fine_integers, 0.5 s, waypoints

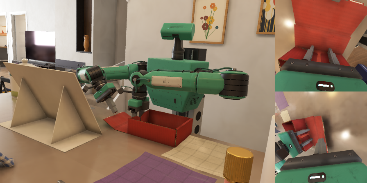R 544 11 976, -13 63 -77, 15 -75 -64, 0. L 511 137 935, 0 0 -100, -97 -25 0, 49. Base. Camera 1220 814 1286, -70 -68 -20, -70 71 6
54396,1139,97567,-24325,-2449,911,0,51111,13684,93497,24812,-19252,71,4938,0,0,0

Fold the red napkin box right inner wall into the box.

54362,1853,94662,-24330,-2428,913,0,51164,13798,92219,24816,-19272,79,4942,7,8,4
